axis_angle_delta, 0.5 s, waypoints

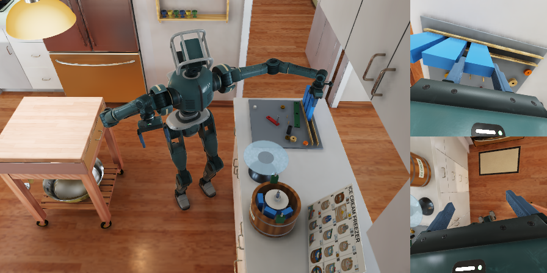R 390 -380 372, 42 0 -91, -32 -94 -15, 110. L 378 699 162, 0 0 -100, 86 -52 0, 54. Base. Camera 1402 -670 1507, -60 33 -73, 49 87 0

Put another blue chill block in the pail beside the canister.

right position: 0.0 0.0 0.0
left position: 1.3 -1.9 6.1; rotation: -0.03 0.03 1.00 3.6; gripper: 4.7
